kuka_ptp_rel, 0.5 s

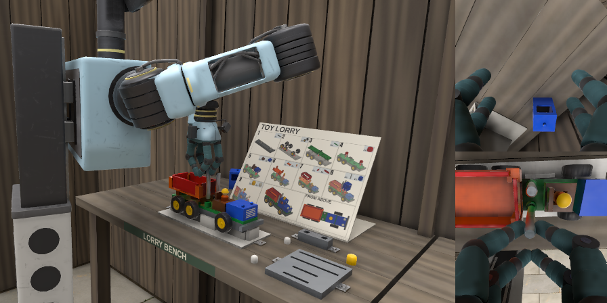R joints 113 27 -102 133 -76 75 -5, 281 -40 161, 0 0 -100, 29 -96 0, 7, tips 19 -12 131, 19 10 131, -19 6 130, -19 -6 130. L joints 82 74 -77 112 -90 96 92, 432 332 160, 0 0 -100, 58 81 0, 87, tips 18 52 131, 19 -52 131, -19 -51 131, -19 52 132. Torso joints 649. Base. Camera -141 -899 389, 49 85 -18, 87 -49 4

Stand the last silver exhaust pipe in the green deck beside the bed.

R: PTP_REL {A1 -0.78, A2 0.74, A3 -0.81, A4 0.08, A5 -1.03, A6 -0.83, A7 -0.13}
R: GRIP(0.0)
L: PTP_REL {A1 0.00, A2 -0.04, A3 -0.01, A4 -0.05, A5 -0.01, A6 0.01, A7 -0.01}
L: GRIP(87.3)
